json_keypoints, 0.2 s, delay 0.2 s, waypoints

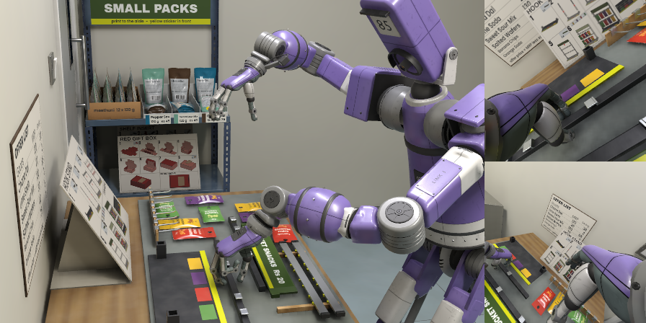R 442 -316 350, 11 12 -99, 99 4 12, 96, tips 15 -12 123, 21 106 124, 4 106 125, -13 107 122. L 581 -37 28, 1 1 -100, -97 25 -1, 26, tips 15 -26 124, 24 -68 125, 6 -67 125, -10 -40 66. Base. Camera 1155 1153 757, -43 -85 -31, -90 44 2
{"right": {"points": [428.2, -330.7, 468.7, 384.1, -318.3, 343.5, 499.1, -313.3, 357.2], "thumb": [15.0, -12.0, 123.1], "index": [21.1, 105.7, 124.2], "middle": [4.0, 106.2, 125.3], "ring": [-12.5, 106.7, 121.6]}, "left": {"points": [579.6, -38.3, 147.8, 558.8, -30.7, 27.6, 603.4, -42.5, 28.0], "thumb": [15.0, -26.3, 124.0], "index": [23.6, -67.6, 125.4], "middle": [6.0, -67.3, 125.4], "ring": [-10.1, -40.0, 66.4]}, "base": [0.0, 0.0, 0.000]}

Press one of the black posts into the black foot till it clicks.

{"right": {"points": [429.5, -330.6, 468.7, 384.9, -318.2, 343.7, 500.0, -313.1, 357.0], "thumb": [14.9, -11.9, 123.1]}, "left": {"points": [578.0, -38.9, 144.9, 558.7, -31.1, 24.6, 603.2, -42.8, 25.4], "thumb": [15.1, -25.7, 124.4], "index": [23.7, -67.5, 125.0], "middle": [6.0, -67.5, 125.4], "ring": [-9.3, -40.0, 66.0]}, "base": [-0.6, -0.4, 0.000]}
